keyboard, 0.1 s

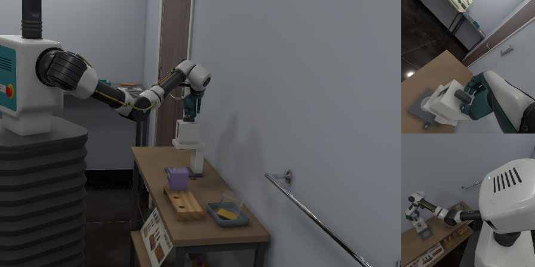R -5 496 2089, 8 99 8, -29 -5 96, 30, tips 15 24 125, 21 69 126, 4 69 125, -13 70 122, -28 71 109. Base. Camera 751, 2 26 97, 100 -8 0

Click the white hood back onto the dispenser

> r9 z13 thumb 0 -10 0 index 0 10 0 middle 0 11 0 ring 0 10 0 little 1 10 0
